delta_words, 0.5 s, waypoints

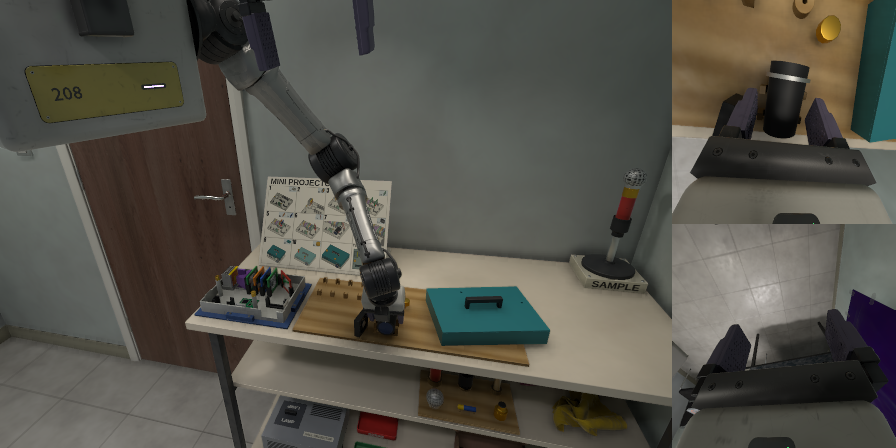R -21 -11 411, 13 99 8, 97 -11 -24, 94. L 105 584 741, 16 89 43, 97 -6 -25, 60. Base. Camera 640, -2 41 91, 100 4 0

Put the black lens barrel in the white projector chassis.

R right 0 L right 2 down 11 away 5 ccw 1 B500500500
